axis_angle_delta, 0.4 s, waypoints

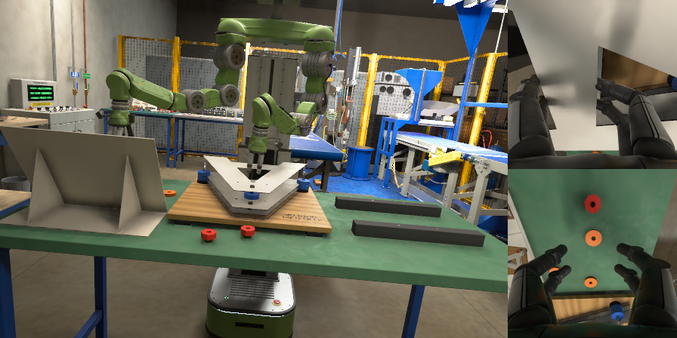R 416 -551 159, -1 0 -100, -100 0 1, 72, tips 18 -44 147, 18 44 147, -18 44 147, -18 -44 146. L 404 -41 118, -19 -7 -98, 98 -2 -19, 69, tips 19 3 139, 18 -82 143, -18 -80 144, -18 3 140. Base. Camera 1656 -20 402, -98 -2 -21, -4 100 8

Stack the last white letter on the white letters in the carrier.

right position: -0.1 0.0 0.0; gripper: 7.3; thumb: 0.0 -0.1 0.0; index: 0.0 0.0 0.0; middle: 0.0 0.0 0.0; ring: 0.0 0.0 0.0
left position: 0.2 0.0 -1.3; rotation: -0.93 -0.36 0.10 0.3; gripper: 5.4; thumb: 0.0 -1.5 -1.1; index: 0.0 1.7 0.7; middle: 0.0 1.7 0.6; ring: 0.0 -0.9 -0.6
base: 0.0 0.0 0.0
